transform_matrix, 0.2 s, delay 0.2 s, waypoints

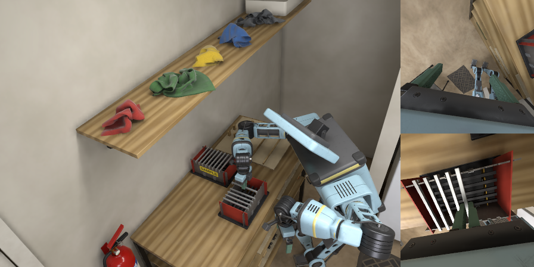R 445 -105 967, 1 1 -100, -65 -76 -1, 7. L 365 318 1085, 0 0 -100, 0 -100 0, 110. Base. Camera 643 1025 2275, 0 -79 -62, -98 11 -14
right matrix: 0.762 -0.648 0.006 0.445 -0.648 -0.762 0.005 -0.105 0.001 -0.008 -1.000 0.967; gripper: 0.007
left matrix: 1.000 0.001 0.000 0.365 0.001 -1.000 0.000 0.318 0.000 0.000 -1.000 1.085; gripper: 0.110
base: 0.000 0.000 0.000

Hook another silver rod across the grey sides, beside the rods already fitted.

right matrix: 0.762 -0.648 0.005 0.446 -0.648 -0.762 0.005 -0.105 0.001 -0.007 -1.000 0.947; gripper: 0.000
left matrix: 1.000 0.001 0.000 0.365 0.001 -1.000 0.000 0.318 0.000 0.000 -1.000 1.084
